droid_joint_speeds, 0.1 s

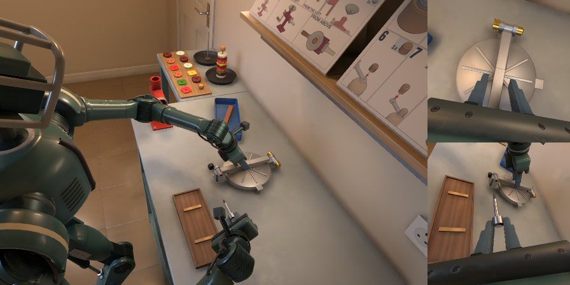R joints 32 27 -15 102 -101 80 -84, 513 -110 130, 27 81 -52, 80 12 59, 19. L joints 66 26 -65 82 -141 81 57, 634 154 69, 54 8 -84, 14 -99 0, 38. Torso joints 398. Base. Camera 311 -555 841, 21 72 -66, 97 -24 5

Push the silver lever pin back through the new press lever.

[0.00, 0.00, 0.00, 0.00, 0.00, 0.00, 0.00, 1.00, 0.17, 0.16, 0.10, 0.19, 0.31, 0.17, -0.34, 0.66, 0.000, 0.000, 0.000, 0.00]
